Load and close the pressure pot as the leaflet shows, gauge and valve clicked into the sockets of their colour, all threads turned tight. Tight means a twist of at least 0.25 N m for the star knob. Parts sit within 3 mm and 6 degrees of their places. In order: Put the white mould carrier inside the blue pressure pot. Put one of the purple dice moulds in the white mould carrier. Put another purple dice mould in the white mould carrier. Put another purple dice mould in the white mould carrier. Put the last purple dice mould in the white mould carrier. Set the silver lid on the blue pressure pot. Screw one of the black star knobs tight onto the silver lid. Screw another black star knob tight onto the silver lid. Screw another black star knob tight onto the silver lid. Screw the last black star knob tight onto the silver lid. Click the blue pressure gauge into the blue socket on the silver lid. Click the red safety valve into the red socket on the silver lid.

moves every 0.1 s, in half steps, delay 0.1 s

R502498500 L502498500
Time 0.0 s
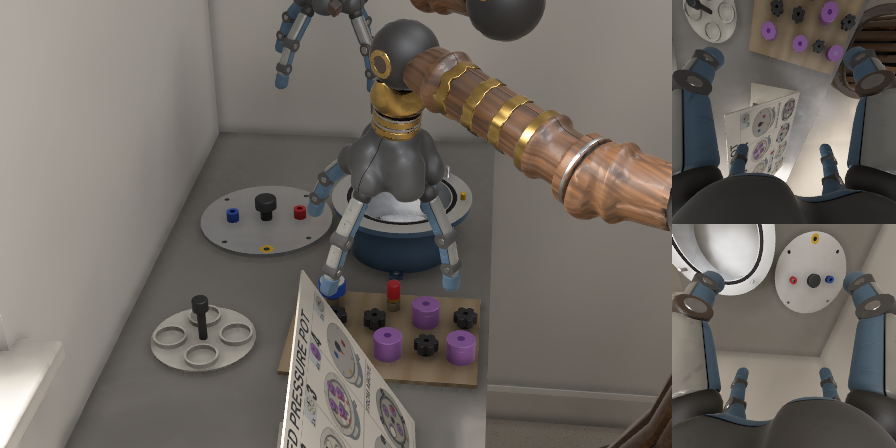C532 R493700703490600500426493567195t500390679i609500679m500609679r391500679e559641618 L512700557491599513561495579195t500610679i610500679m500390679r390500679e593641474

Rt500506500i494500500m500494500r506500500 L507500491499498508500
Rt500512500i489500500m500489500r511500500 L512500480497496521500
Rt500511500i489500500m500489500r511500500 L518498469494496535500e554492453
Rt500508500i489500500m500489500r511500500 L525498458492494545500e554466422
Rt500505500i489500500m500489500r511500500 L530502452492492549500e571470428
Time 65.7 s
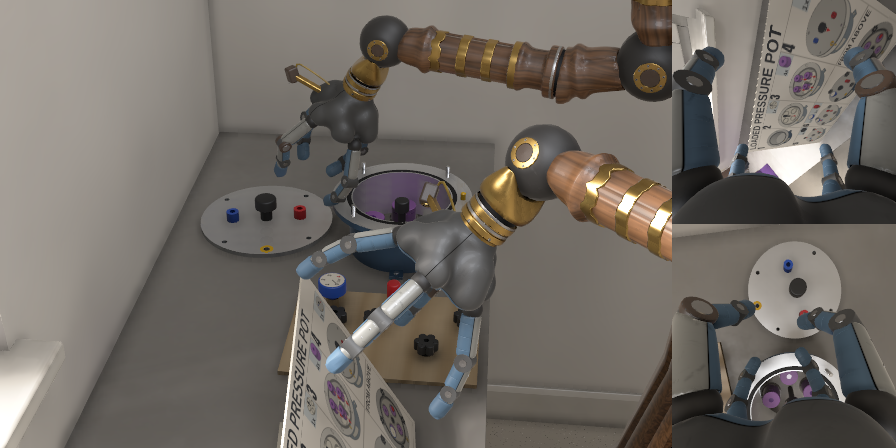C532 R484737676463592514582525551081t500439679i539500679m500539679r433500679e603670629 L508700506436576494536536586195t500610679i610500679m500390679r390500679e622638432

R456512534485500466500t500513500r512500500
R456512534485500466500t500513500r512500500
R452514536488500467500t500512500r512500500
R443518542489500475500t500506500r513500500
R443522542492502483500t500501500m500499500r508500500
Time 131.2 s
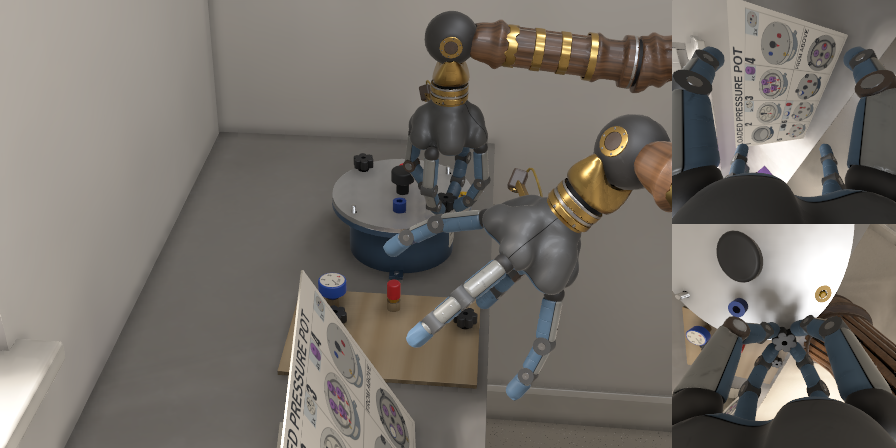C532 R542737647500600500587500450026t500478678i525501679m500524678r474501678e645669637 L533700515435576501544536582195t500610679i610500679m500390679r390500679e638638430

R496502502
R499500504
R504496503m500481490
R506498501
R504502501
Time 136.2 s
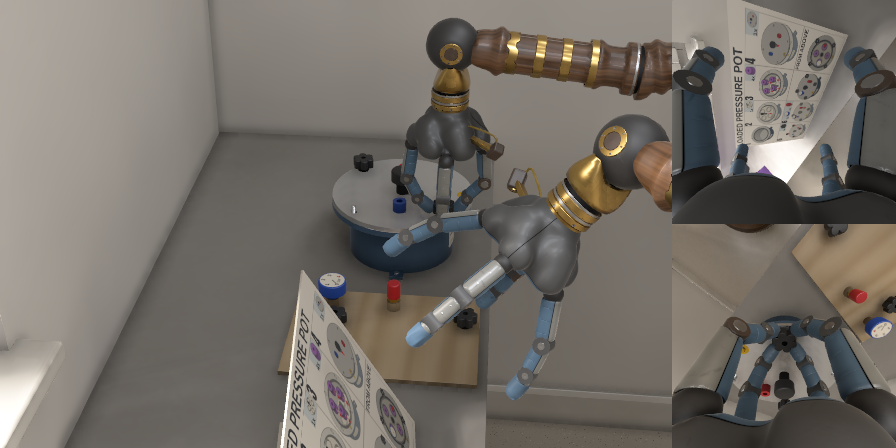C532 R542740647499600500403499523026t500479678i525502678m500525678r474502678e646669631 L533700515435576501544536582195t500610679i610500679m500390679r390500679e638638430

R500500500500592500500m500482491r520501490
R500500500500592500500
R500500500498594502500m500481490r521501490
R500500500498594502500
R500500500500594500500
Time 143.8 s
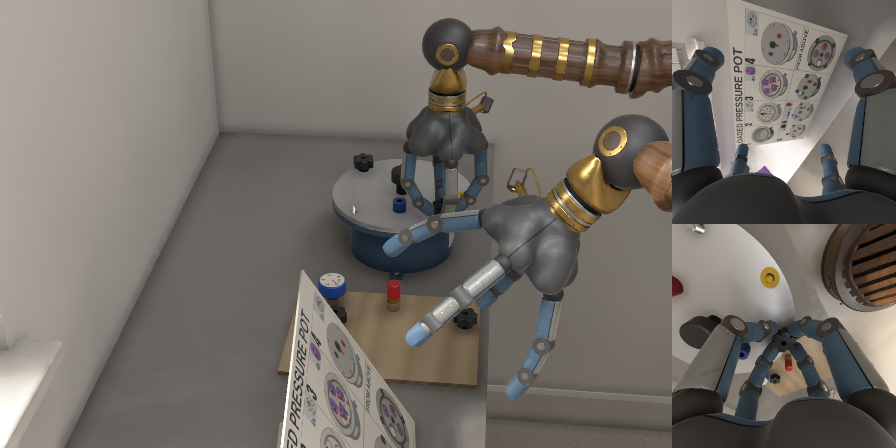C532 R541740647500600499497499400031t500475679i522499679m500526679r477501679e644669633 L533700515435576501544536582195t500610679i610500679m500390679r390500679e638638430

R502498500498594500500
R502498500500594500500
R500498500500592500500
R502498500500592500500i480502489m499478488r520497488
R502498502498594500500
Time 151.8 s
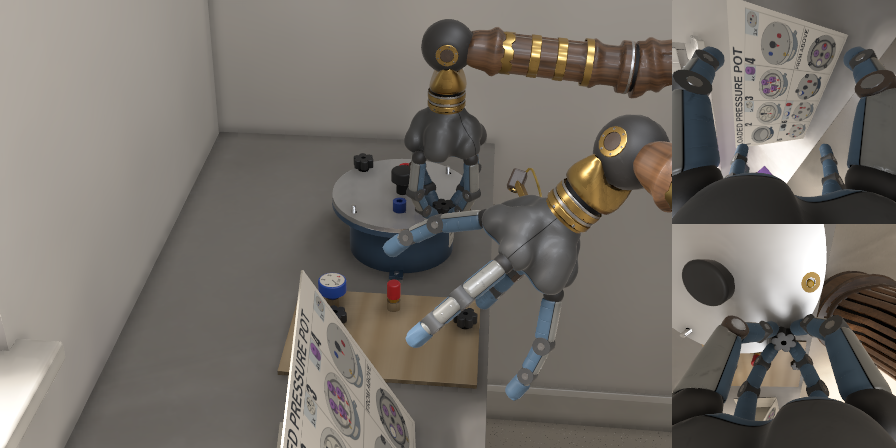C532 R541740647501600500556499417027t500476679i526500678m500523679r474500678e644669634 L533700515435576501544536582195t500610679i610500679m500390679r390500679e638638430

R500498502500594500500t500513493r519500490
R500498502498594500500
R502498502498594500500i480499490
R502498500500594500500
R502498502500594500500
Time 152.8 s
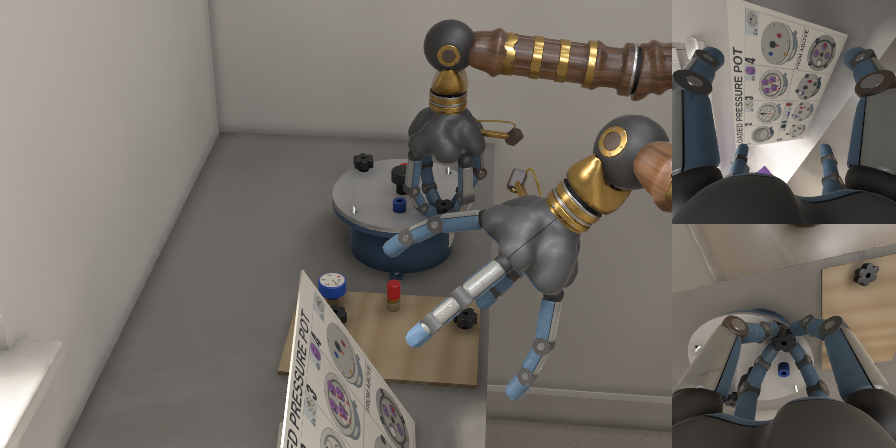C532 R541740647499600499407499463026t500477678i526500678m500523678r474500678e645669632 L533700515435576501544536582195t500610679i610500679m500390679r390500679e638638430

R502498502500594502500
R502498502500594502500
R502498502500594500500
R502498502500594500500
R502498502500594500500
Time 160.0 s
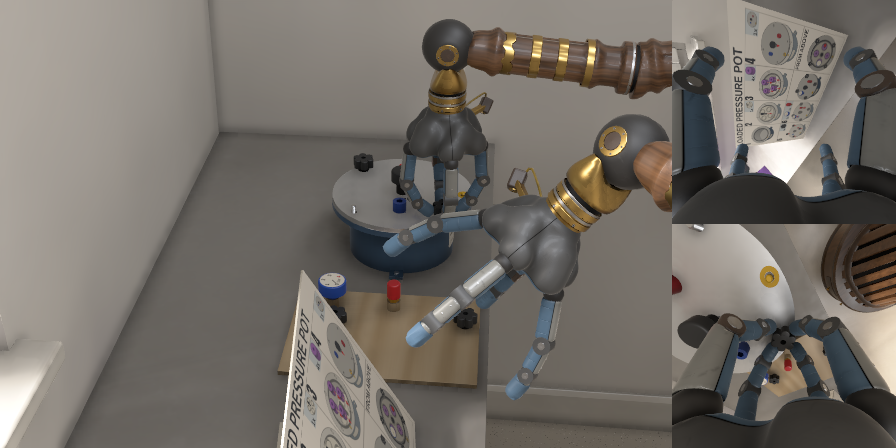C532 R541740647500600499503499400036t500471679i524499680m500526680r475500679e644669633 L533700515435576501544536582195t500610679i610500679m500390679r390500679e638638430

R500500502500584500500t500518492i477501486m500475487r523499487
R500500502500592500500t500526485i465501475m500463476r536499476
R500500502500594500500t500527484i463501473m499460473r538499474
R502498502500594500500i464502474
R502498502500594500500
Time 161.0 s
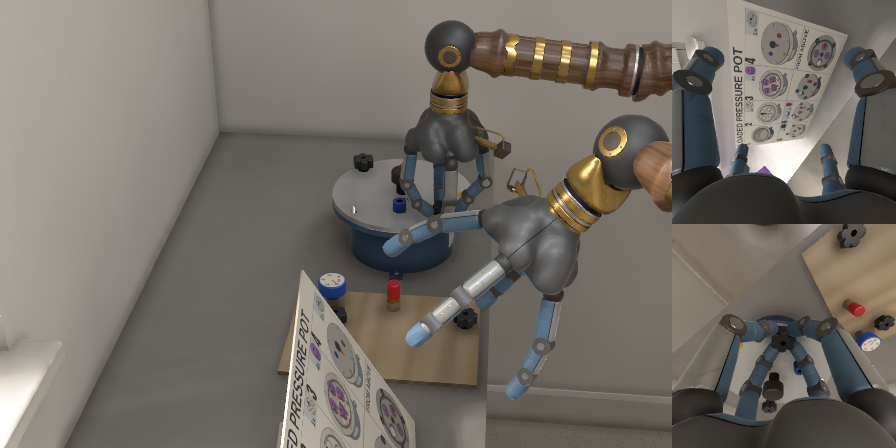C532 R541741647499600500401499514030t500475678i522498678m501525679r477502678e645670630 L533700515435576501544536582195t500610679i610500679m500390679r390500679e638638430

R504498501500594500500
R504498501500592500500i465503475m498460473r537497475
R504498499500592500500
R504498499500582500500
R504498499498564500500
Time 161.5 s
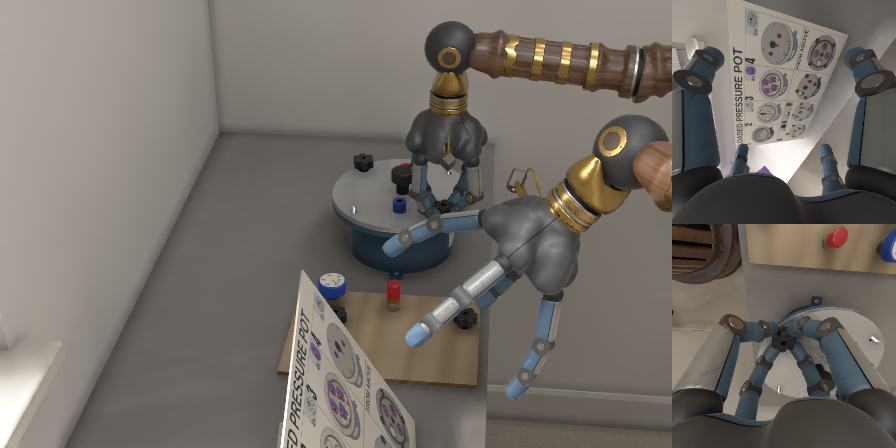C532 R541741647499600501441498581030t500475678i522498678m502525679r477502678e645670629 L533700515435576501544536582195t500610679i610500679m500390679r390500679e638638430

R504498499498554500500i464505475m496460473r536496475
R504498499500550500500
R504498499500550500500i464509474m493460472r535492475
R504498499500550500500
R506496499500550500500i465514475m490461472r536487475
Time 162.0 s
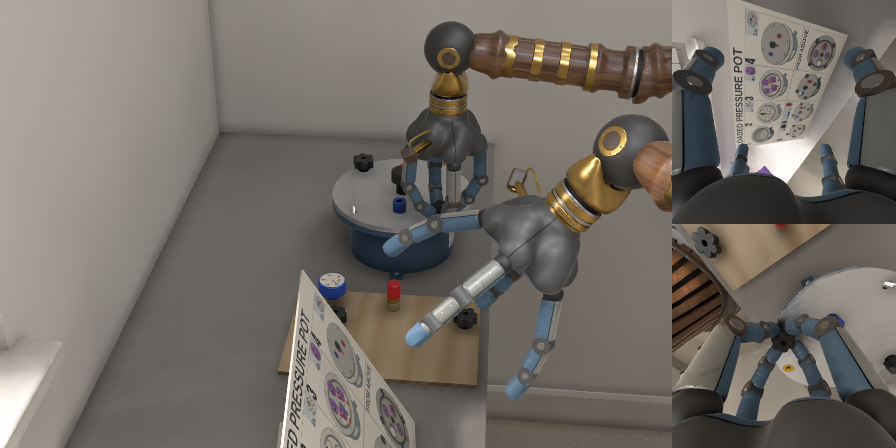C532 R541741647499600501491498600027t500477677i521493678m505524678r477507678e645670629 L533700515435576501544536582195t500610679i610500679m500390679r390500679e638638430

R504496499500552500500
R504496499498552500500t501523486i465517475m488461472r536484475
R504496498498552500500t501523486i465518475m487461472r536483475
R504496498500542500500t501523486i466520476r536482475
R504496498500530500500t501523486i465521475m486462472r535481475
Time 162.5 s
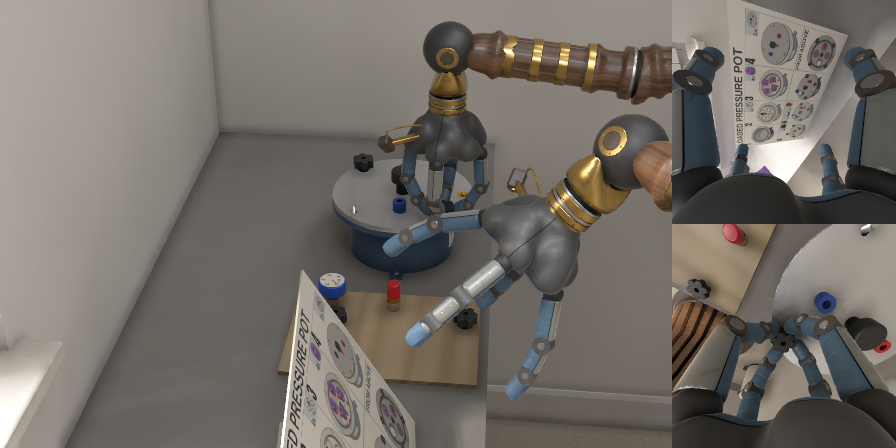C532 R541741647500600501541499591026t500477677i521493678m506523678r478508677e644670628 L533700515435576501544536582195t500610679i610500679m500390679r390500679e638638430

R504496498500522500500t501523486i465522475m485461472r535480475
R504496498500520500500t501523486i465523475r535479475
R504496498500520500500t501523486m484461472r535478475
R502498500500498500500t501523486i465525474r536477474
Rt501523486m483461472r536476474
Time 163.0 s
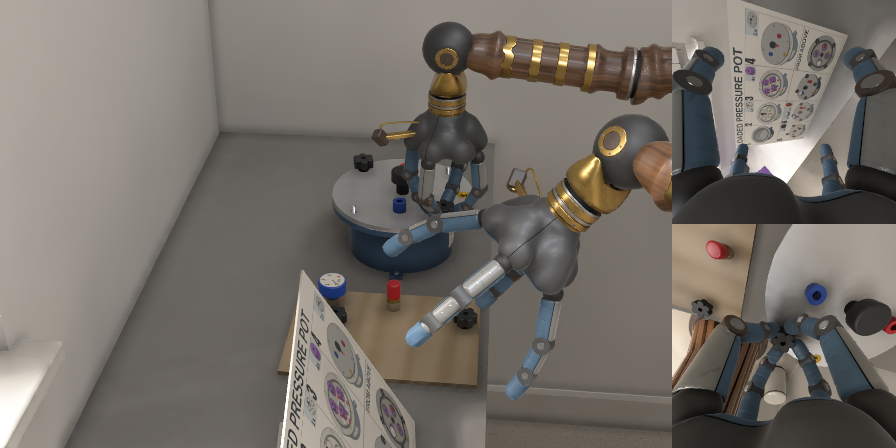C532 R541741648500600502555498584026t500477677i521493678m506523678r478508677e644670628 L533700515435576501544536582195t500610679i610500679m500390679r390500679e638638430

Rt501523486r536476474
Rt501523485r536476473
Rt501523486m484461472r537475473
Rt501520488i467517476m486466476r536482475
Rt501509496i485507492m496485492r516492492
Rt500499500i500501500m500500501r500500501
Rt500499500i501501500m500501500r499500500
Rt500498500i502501500m499501500r498499500
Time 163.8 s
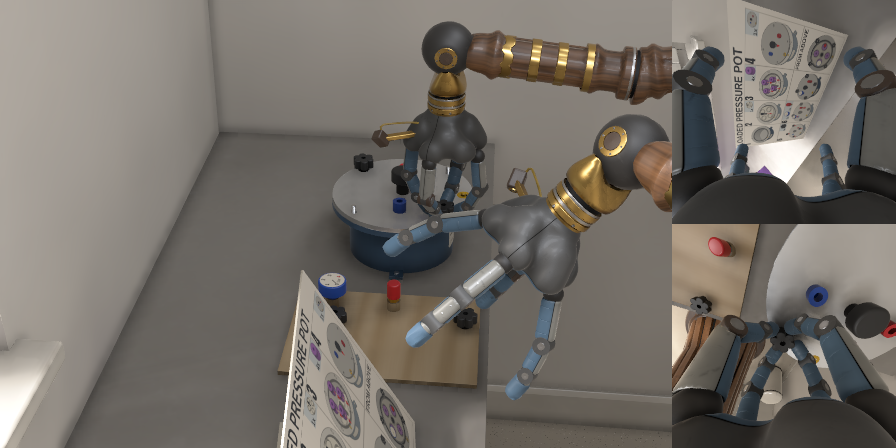C532 R541741648500600502550498586029t500476678i522493678m506524679r476508678e644670628 L533700515435576501544536582195t500610679i610500679m500390679r390500679e638638430

Rt500498499m498501499r498498499
Rt500496500i504502500m498504499r495498500
Rt500494500i508505500m496506499r494495500
Rt500496501i509506500m496506500r494494501
Ri505505501m497503501r497495501
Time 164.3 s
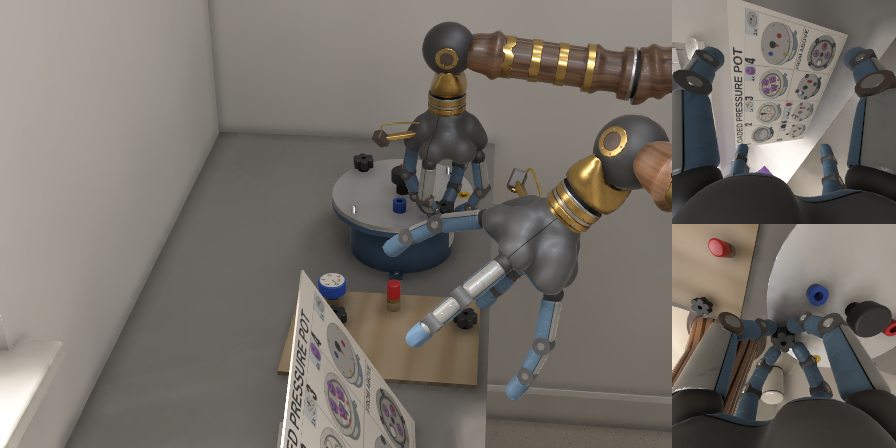C532 R541741647500600502551498586039t500471678i527495678m504529678r471506678e644670628 L533700515435576501544536582195t500610679i610500679m500390679r390500679e638638430

hold
R502482502r500498500
R502462500500498500500
R504448485500482500500i499500500m499500500
R506442469500460500500
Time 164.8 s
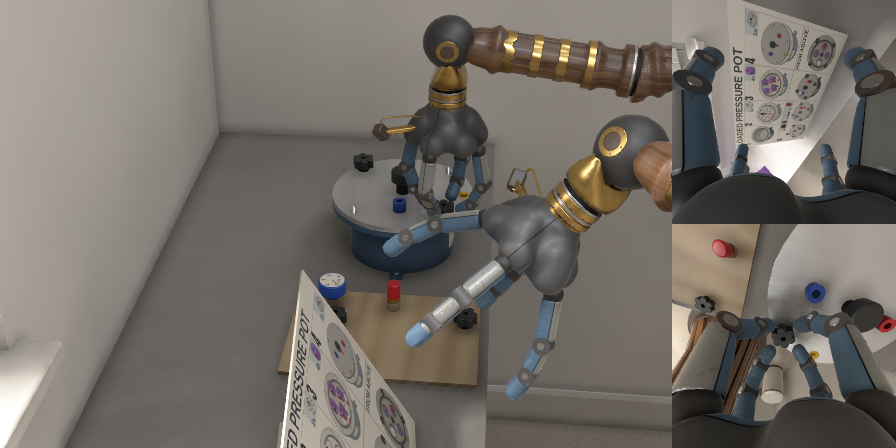C532 R541737647500600502551498586044t500469678i532500679m501532679r468500679e644670628 L533700515435576501544536582195t500610679i610500679m500390679r390500679e638638430

R508464453500436498500
R508496438500418498500
R509522430498410498500
R509536430498408498500
R509542430500408498500
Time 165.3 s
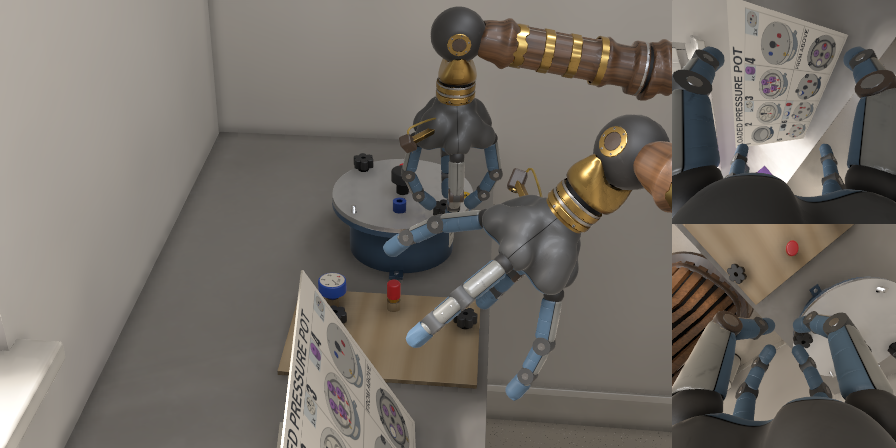C532 R543732631500600501481499598044t500469678i532500679m500532679r468500679e648669628 L533700515435576501544536582195t500610679i610500679m500390679r390500679e638638430

R511546430500408498500
R511546430498410500500
R509544432496410501500
R508540440498418500500
R507536449498430500500
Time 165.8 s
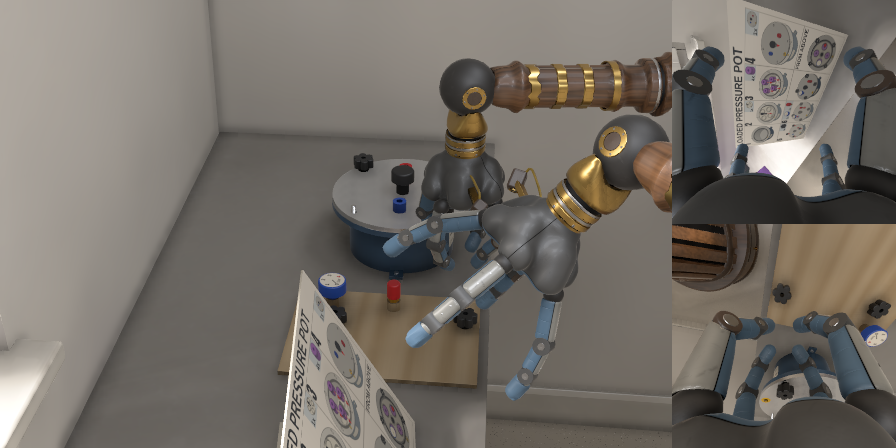C532 R545745612500600501413500549044t500469678i532500679m500532679r468500679e648669629 L533700515435576501544536582195t500610679i610500679m500390679r390500679e638638430

R507534463498450500500
R505532479498472500500
R503520492498488500500
R502506498
hold
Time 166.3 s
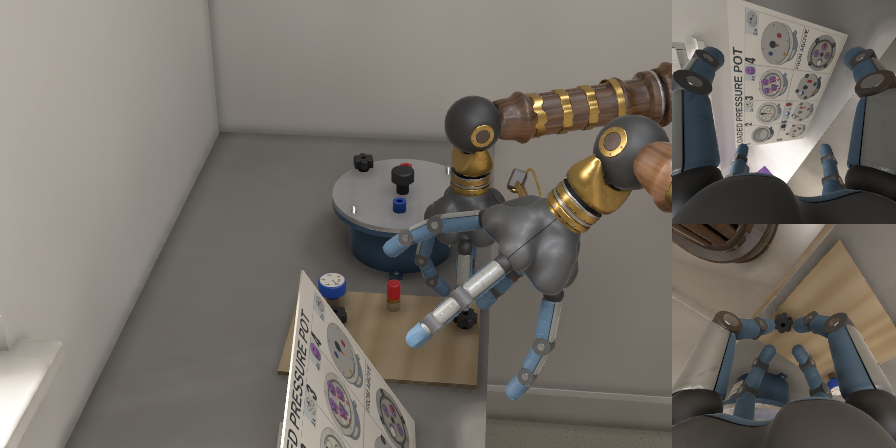C532 R547753604500600500402500518044t500469678i532500679m500532679r468500679e647669629 L533700515435576501544536582195t500610679i610500679m500390679r390500679e638638430

hold
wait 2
R501500504
hold
hold
R502514502500498500500
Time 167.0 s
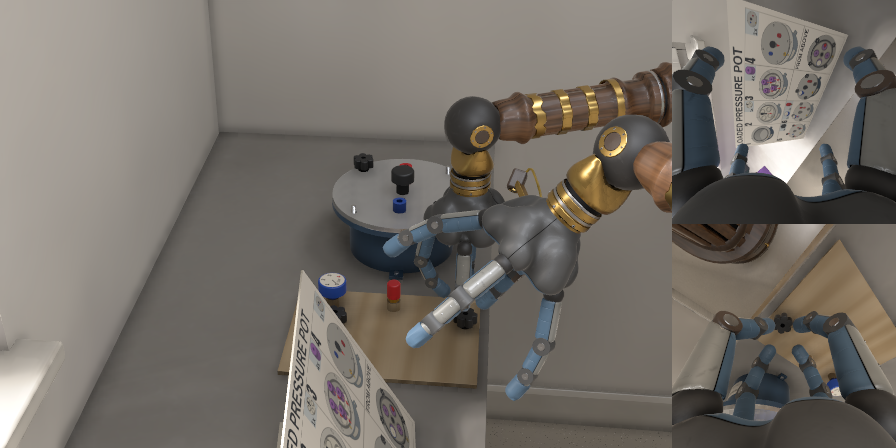C532 R546753605500600500402500518044t500469678i532500679m500532679r468500679e647669629 L533700515435576501544536582195t500610679i610500679m500390679r390500679e638638430

R504532503500496500500
R504540503502496502500
R504542501
R504536501500498500500
R502526502
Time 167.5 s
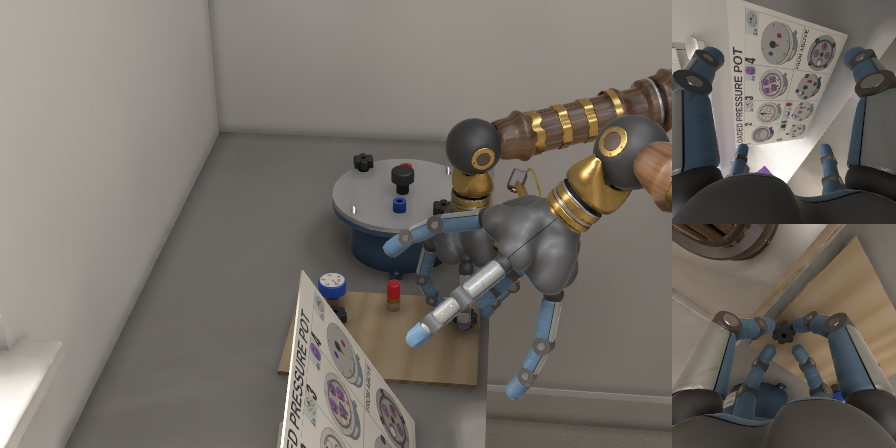C532 R547762605500600501401500516044t500469678i532500679m500532679r468500679e646669629 L533700515435576501544536582195t500610679i610500679m500390679r390500679e638638430

R502512502
hold
hold
hold
Rt500502501i497500500m500497500r502500500
Rt500504501i494500500m500495500r505500500
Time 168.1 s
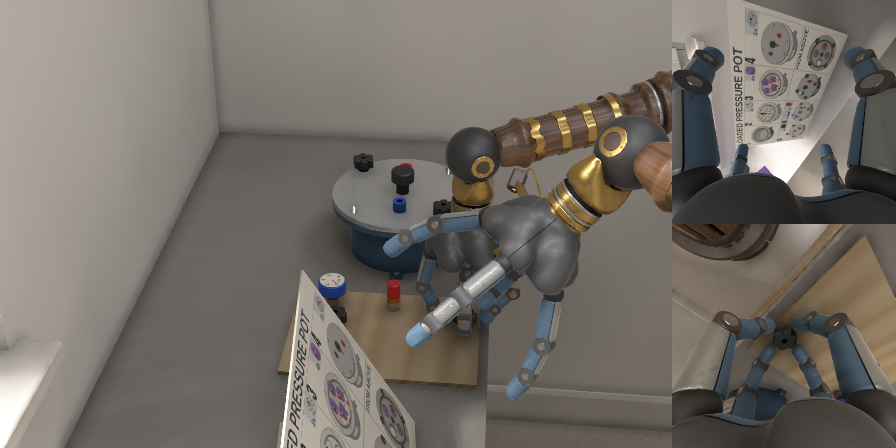C532 R547765605500600501401500515044t500469678i532500679m500532679r468500679e646670629 L533700515435576501544536582195t500610679i610500679m500390679r390500679e638638430

Rt500504500m500495500
Rt500506500i494500500m500495500r505500500
Rt500506500i494500500m500494500r505500500
Rt500500499i499500499m500499499r505500500
Rt500499499r505500500
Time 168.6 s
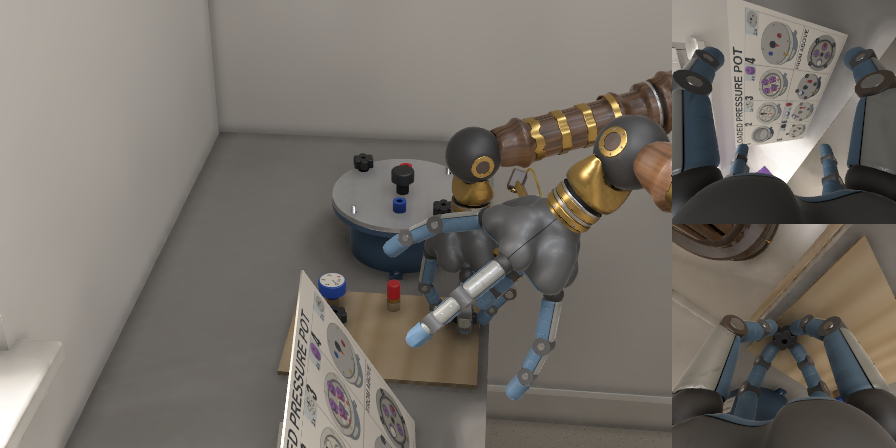C532 R547765605500600501401500515034t500474680i525500680m500528680r474500679e646670629 L533700515435576501544536582195t500610679i610500679m500390679r390500679e638638430

Rt500504498i496500498m501495498r501500499
Rt500511497i488500496m500488496r508500496
Rt500515494i481500492m500481492r515500492
R500496502t500515493i479500490m500479490r517500491
R500478502m501479489r517499490
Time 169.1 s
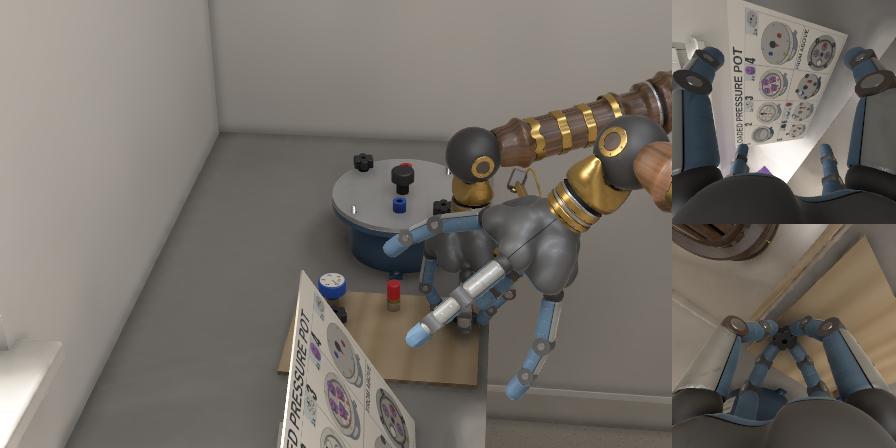C532 R547765605500600501401500515032t500475680i524500679m499527680r477500679e646670629 L533700515435576501544536582195t500610679i610500679m500390679r390500679e638638430

R497454506500496500500t500515492i480499489m501479489
R484434520500486500500m501478489r517500490
R469424538500476500500t500516492i478499488m501477488r518500490
R449426557500464500500
R437436573500454500500
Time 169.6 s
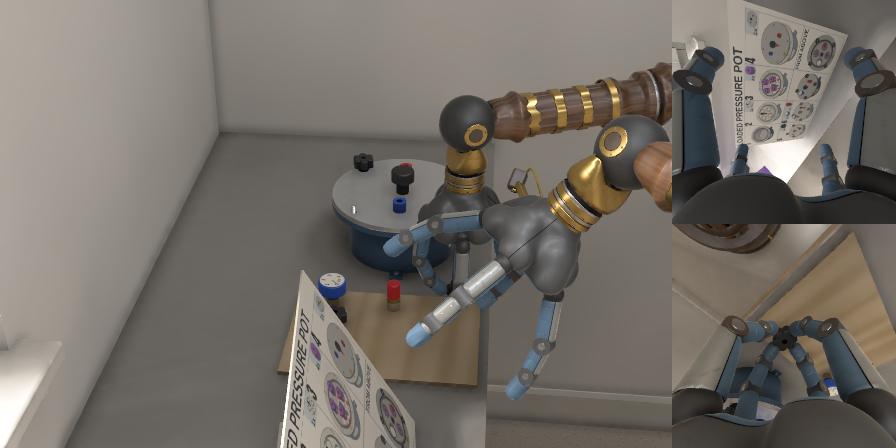C532 R543751609499600501400499505031t500475679i524500679m499526679r478500678e645670629 L533700515435576501544536582195t500610679i610500679m500390679r390500679e638638430

R430446580500448498500
R428452584500446498500
R426452584500446500500
R428452584502446502500
R428452582502446502500
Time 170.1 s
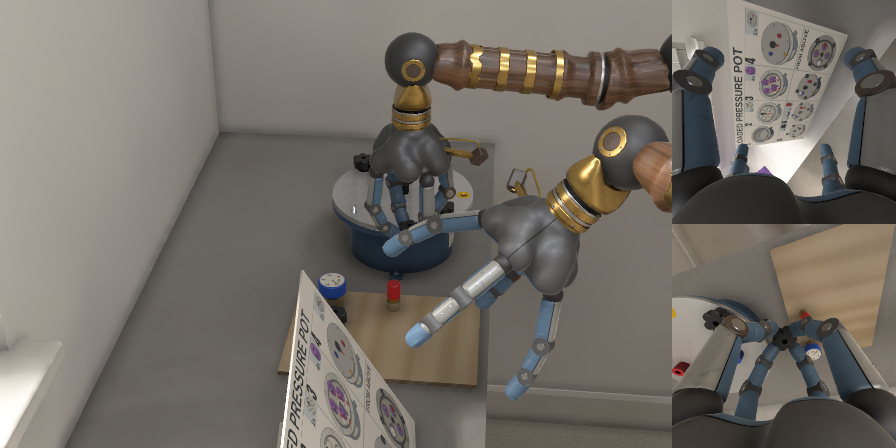C532 R524737630500600499409500458031t500475679i524500679m499526679r478500678e628669627 L533700515435576501544536582195t500610679i610500679m500390679r390500679e638638430

R432456579502446500500
R435474575502450500500
R446496564500458502500
R469520538500474502500
R490532515
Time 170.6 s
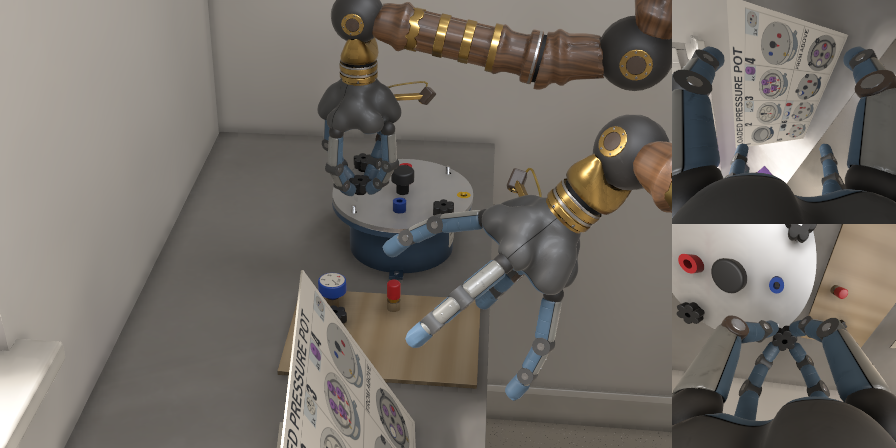C532 R505729651500600499439499421031t500475679i524500679m499526679r478500678e607665628 L533700515435576501544536582195t500610679i610500679m500390679r390500679e639638430

R502524502m502477488r518499490
R504508499502500502500
hold
R502498500
hold
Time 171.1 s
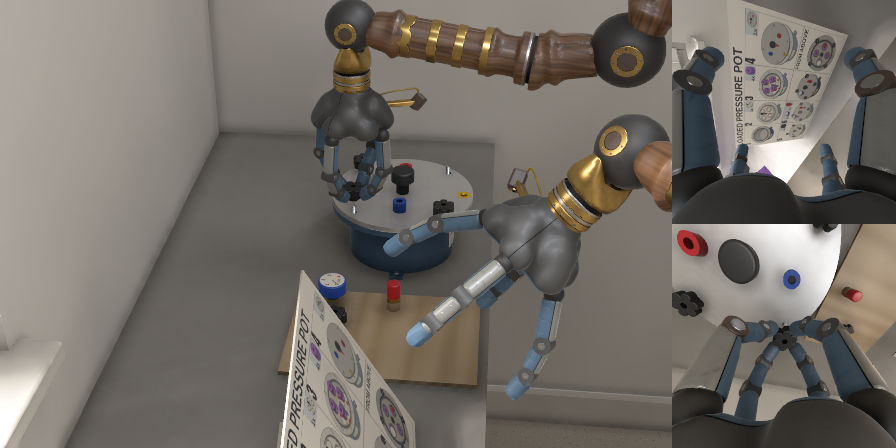C532 R504733653500600500442500418031t500475679i524500679m499526679r478500678e605664628 L533700515435576501544536582195t500610679i610500679m500390679r390500679e639638430

hold
hold
hold
R504498498
hold
hold
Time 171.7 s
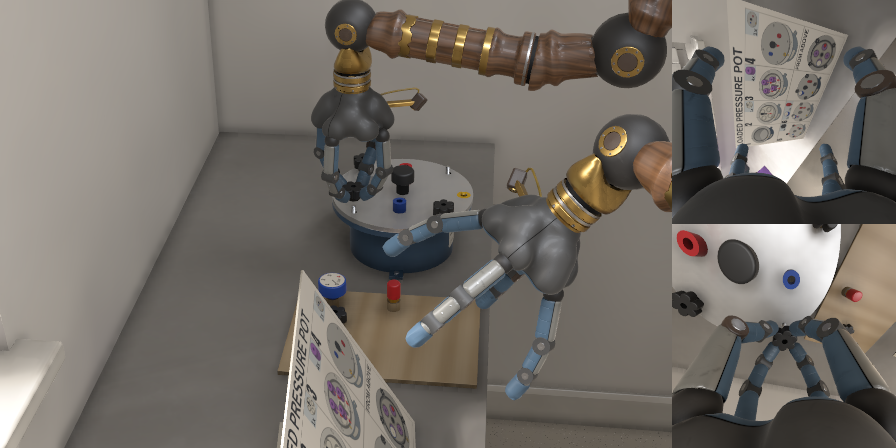C532 R504733652500600500442500418031t500475679i524500679m499526679r478500678e606665628 L533700515435576501544536582195t500610679i610500679m500390679r390500679e639638430

hold
R500502502
R500506502i477498487m503477488
R500508502
R501510504
R501510504
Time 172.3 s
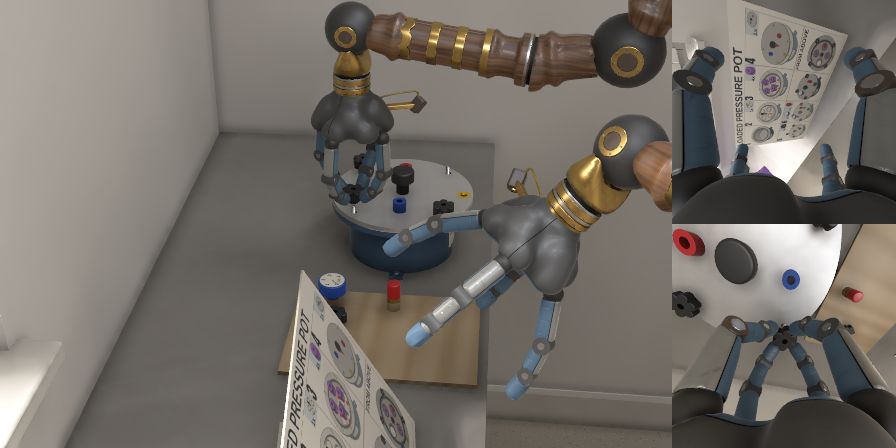C532 R504735652500600500442500418031t500475679i524500679m500526679r478500678e605664628 L533700515435576501544536582195t500610679i610500679m500390679r390500679e639638430

R502510502
R502510500
R502510500
R502498502
hold
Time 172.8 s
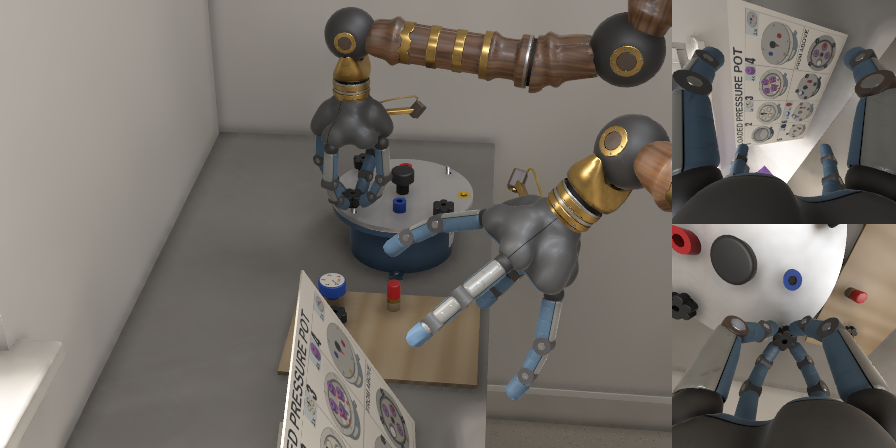C532 R504737653500600500442500418031t500475679i524500679m500526679r478500678e605664628 L533700515435576501544536582195t500610679i610500679m500390679r390500679e639638430

hold
hold
hold
Rm501477489r517498491
R502500500
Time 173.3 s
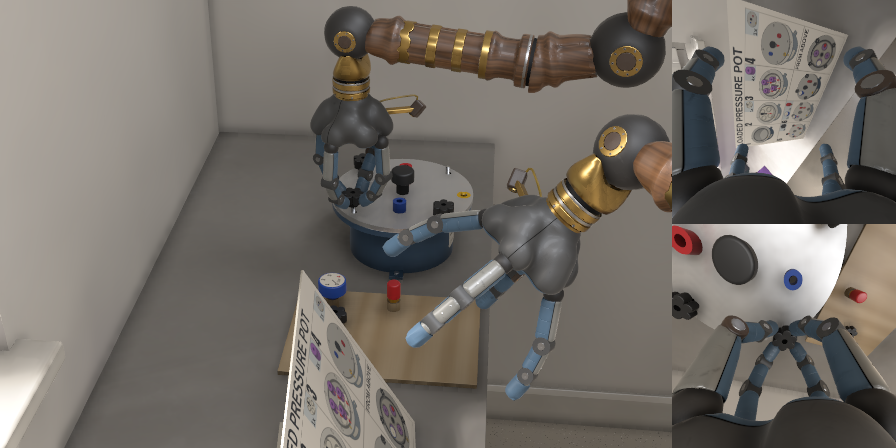C532 R503736653500600500442500418031t500475679i524500679m500526679r478500678e605664628 L533700515435576501544536582195t500610679i610500679m500390679r390500679e639638430

R502502500
R502504500
R502506500
hold
hold
R502502502
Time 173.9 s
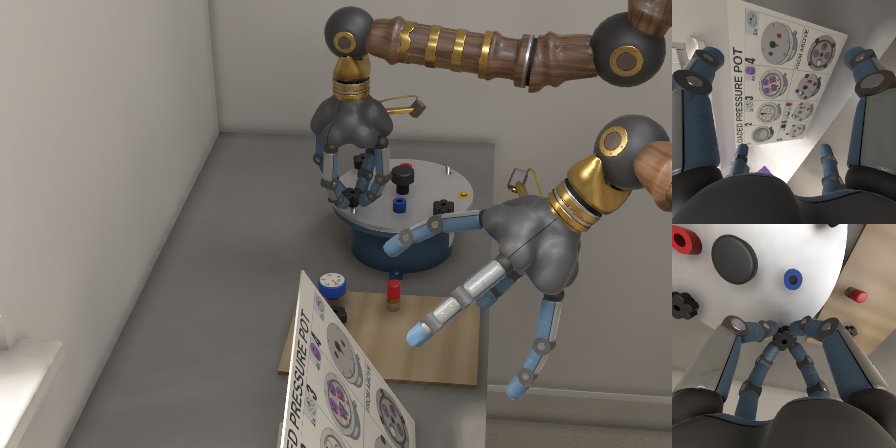C532 R503736653500600500442500418031t500475679i523500679m500526679r478500678e605664628 L533700515435576501544536582195t500610679i610500679m500390679r390500679e638638430

R504500501
R504502499
R502500500
R502498498
R504500498
R500498500
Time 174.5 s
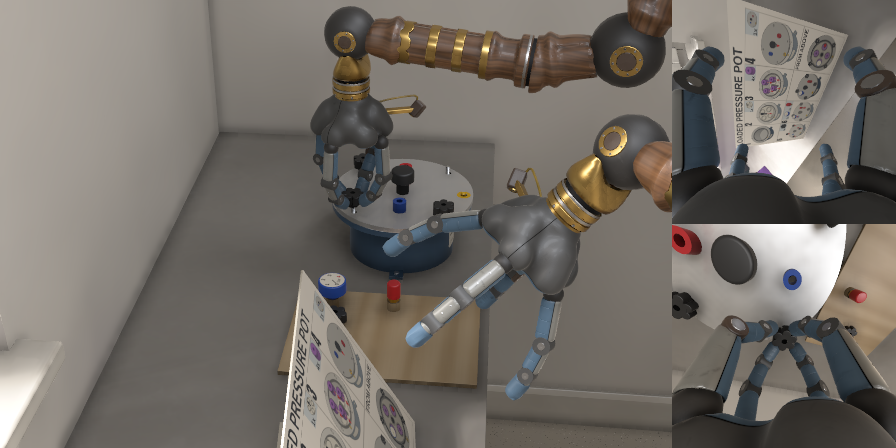C532 R503736652500600500442500418031t500475679i523500679m500526680r478500678e605664628 L533700515435576501544536582195t500610679i610500679m500390679r390500679e638638430

R498496502
R502500502
R504504501
R504506499
R504508499
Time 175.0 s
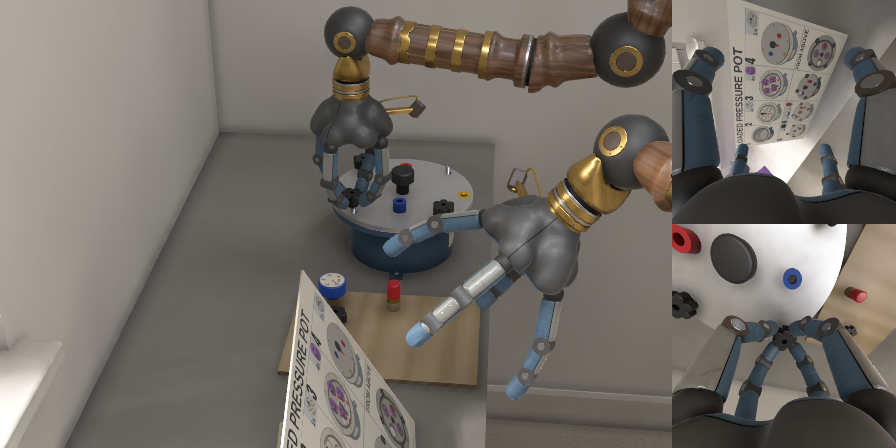C532 R503736653499600500442499418031t500475679i523500679m499526680r478500678e605664628 L533700515435576501544536582195t500610679i610500679m500390679r390500679e639638430

hold
R502508502
R503506506
R505504505
R504502503
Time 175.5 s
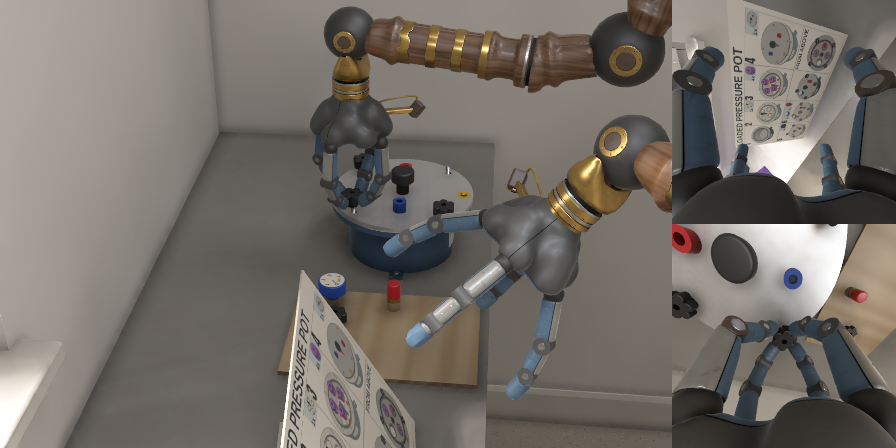C532 R503736653500600500442499418031t500475679i523500679m499526680r478500678e605664628 L533700515435576501544536582195t500610679i610500679m500390679r390500679e638638430

R505500505
R507502505
R506500503
R506498499
R504502498
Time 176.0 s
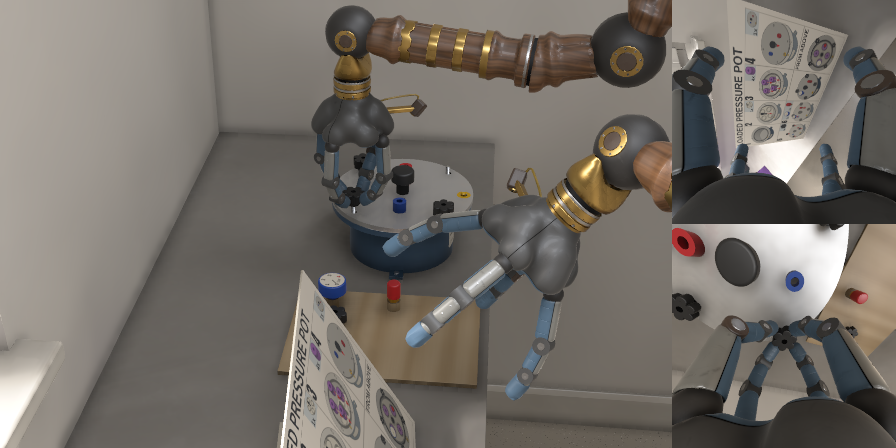C532 R504736653500600500442499418031t500475679i523500679m499526680r477500678e605665628 L533700515435576501544536582195t500610679i610500679m500390679r390500679e639638430

R502504498
R502504498
R500506498t501517491i478499488m503477488r517498491
R500504498
R499502496
